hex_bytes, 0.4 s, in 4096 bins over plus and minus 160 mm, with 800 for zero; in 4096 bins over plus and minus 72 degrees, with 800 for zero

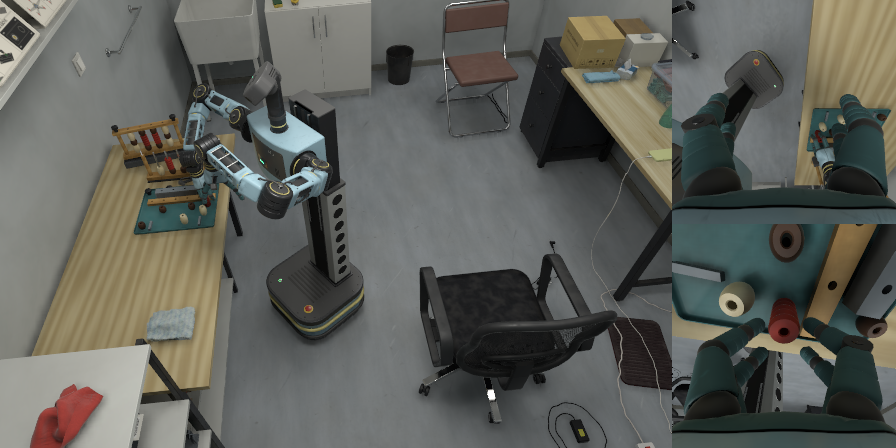R -649 1423 1508, 9 100 3, -29 0 96, 38, tips 18 -27 131, 19 27 132, -19 27 131, -19 -27 131. L -464 1135 1203, 0 100 0, -100 0 -8, 112, tips 19 66 131, 19 -66 131, -19 -66 131, -19 66 131. Base. Camera 2262, -4 74 68, 100 5 0

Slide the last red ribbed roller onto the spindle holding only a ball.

80480380A800800800C158008567F48007AF7F38007A48008008637F6800800800800800800000800800800800800800800800800800800800800800800
